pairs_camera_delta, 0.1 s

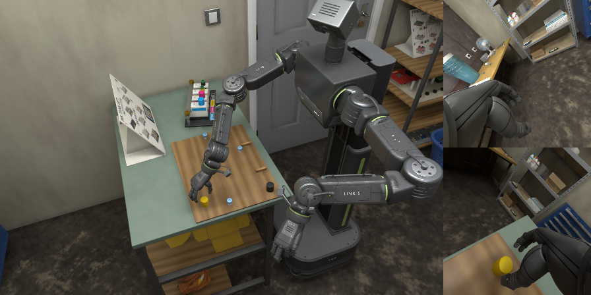R -76 193 1344, 8 72 69, -83 43 -35, 53, tips 13 6 105, 20 72 106, 5 72 106, -8 34 55, -18 32 50. L 176 296 974, 7 72 69, 60 -58 55, 39, tips 13 -13 105, 20 -65 106, 6 -65 105, -9 -34 56, -18 -33 50. Base. Camera 1127, -7 -72 -69

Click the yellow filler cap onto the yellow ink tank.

R: position x=-1 y=+3 z=+0 rotation rx=-0.3 ry=-0.2 rz=+0.3 grip=+1 thumb thumb_x=+0 thumb_y=-1 thumb_z=+0 index index_x=+0 index_y=+0 index_z=+0 middle middle_x=+0 middle_y=+0 middle_z=+0 ring ring_x=+0 ring_y=+0 ring_z=+0 little little_x=+0 little_y=+0 little_z=+0 | L: position x=+0 y=+0 z=+0 grip=+1 thumb thumb_x=+0 thumb_y=+0 thumb_z=+0 index index_x=+0 index_y=+0 index_z=+0 middle middle_x=+0 middle_y=-1 middle_z=+0 ring ring_x=+0 ring_y=+0 ring_z=+0 little little_x=+0 little_y=+0 little_z=-1 | base forward=+0 left=+0 turn_left=+0.0
